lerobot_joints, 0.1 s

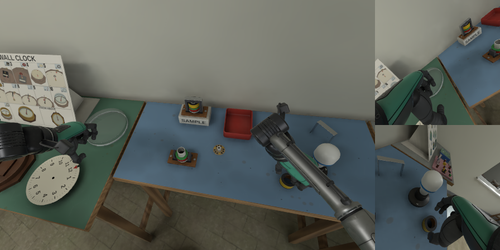R joints -26 81 25 111 54 -110 135, 340 -542 52, 0 0 -100, -51 -86 0, 54, tips 15 12 124, 24 82 125, 6 81 125, -10 40 66, -21 39 59. L joints 99 46 -91 124 56 -73 67, 470 50 131, -1 0 -100, -96 29 1, 31, tips 16 -15 108, 16 -79 108, 6 -44 75, -10 -40 66, -21 -39 60. Torso joints 215. Base. Camera 136 -278 617, 61 3 -79, -8 -99 -10
{"right_j1.pos": -25.8, "right_j2.pos": 81.3, "right_j3.pos": 25.5, "right_j4.pos": 111.0, "right_j5.pos": 54.0, "right_j6.pos": -110.5, "right_j7.pos": 134.6, "right_grip.pos": 57, "right_thumb_x.pos": 14.5, "right_thumb_y.pos": 12.1, "right_thumb_z.pos": 124.1, "right_index_x.pos": 24.1, "right_index_y.pos": 81.9, "right_index_z.pos": 125.2, "right_middle_x.pos": 6.0, "right_middle_y.pos": 81.3, "right_middle_z.pos": 125.1, "right_ring_x.pos": -10.0, "right_ring_y.pos": 40.3, "right_ring_z.pos": 65.8, "right_little_x.pos": -21.1, "right_little_y.pos": 39.5, "right_little_z.pos": 59.3, "left_j1.pos": 99.1, "left_j2.pos": 45.8, "left_j3.pos": -90.6, "left_j4.pos": 124.1, "left_j5.pos": 56.4, "left_j6.pos": -73.0, "left_j7.pos": 66.9, "left_grip.pos": 33, "left_thumb_x.pos": 15.8, "left_thumb_y.pos": -14.9, "left_thumb_z.pos": 107.5, "left_index_x.pos": 15.9, "left_index_y.pos": -78.7, "left_index_z.pos": 108.2, "left_middle_x.pos": 6.2, "left_middle_y.pos": -43.9, "left_middle_z.pos": 74.7, "left_ring_x.pos": -10.0, "left_ring_y.pos": -40.3, "left_ring_z.pos": 65.8, "left_little_x.pos": -21.1, "left_little_y.pos": -39.2, "left_little_z.pos": 59.6, "t1.pos": 214.8, "forward.pos": 0.0, "left.pos": 0.0, "turn_left.pos": 0.0}

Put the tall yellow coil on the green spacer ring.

{"right_j1.pos": -25.9, "right_j2.pos": 81.6, "right_j3.pos": 24.5, "right_j4.pos": 110.8, "right_j5.pos": 54.0, "right_j6.pos": -109.6, "right_j7.pos": 135.2, "right_grip.pos": 54, "right_thumb_x.pos": 14.5, "right_thumb_y.pos": 14.1, "right_thumb_z.pos": 124.1, "right_index_x.pos": 24.1, "right_index_y.pos": 78.9, "right_index_z.pos": 125.2, "right_middle_x.pos": 6.0, "right_middle_y.pos": 79.3, "right_middle_z.pos": 125.1, "right_ring_x.pos": -10.0, "right_ring_y.pos": 40.3, "right_ring_z.pos": 65.8, "right_little_x.pos": -21.6, "right_little_y.pos": 39.6, "right_little_z.pos": 58.9, "left_j1.pos": 99.1, "left_j2.pos": 45.7, "left_j3.pos": -90.6, "left_j4.pos": 124.1, "left_j5.pos": 56.4, "left_j6.pos": -73.0, "left_j7.pos": 66.9, "left_grip.pos": 33, "left_thumb_x.pos": 15.3, "left_thumb_y.pos": -14.8, "left_thumb_z.pos": 107.6, "left_index_x.pos": 15.3, "left_index_y.pos": -78.6, "left_index_z.pos": 108.9, "left_middle_x.pos": 6.1, "left_middle_y.pos": -43.8, "left_middle_z.pos": 74.6, "left_ring_x.pos": -10.0, "left_ring_y.pos": -40.3, "left_ring_z.pos": 66.0, "left_little_x.pos": -20.8, "left_little_y.pos": -39.2, "left_little_z.pos": 59.5, "t1.pos": 214.8, "forward.pos": 0.0, "left.pos": 0.0, "turn_left.pos": 0.0}
